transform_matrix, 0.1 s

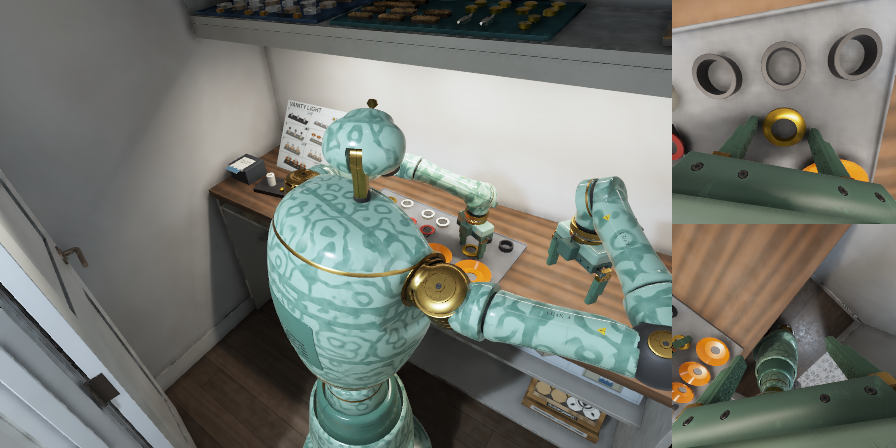R 370 -336 1087, -2 0 -100, -39 -92 1, 110. L 508 5 858, -1 1 -100, -19 -98 0, 70. Base. Camera -338 -549 1772, 42 66 -63, 79 -60 -10
right matrix: 0.920 -0.391 -0.019 0.370 -0.391 -0.920 -0.001 -0.336 -0.017 0.009 -1.000 1.087; gripper: 0.110
left matrix: 0.981 -0.192 -0.009 0.508 -0.192 -0.981 0.005 0.005 -0.010 -0.003 -1.000 0.858; gripper: 0.070
base: 0.000 0.000 0.000

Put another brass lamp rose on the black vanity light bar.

left matrix: 0.981 -0.191 -0.009 0.508 -0.191 -0.981 0.005 0.005 -0.010 -0.003 -1.000 0.859; gripper: 0.052
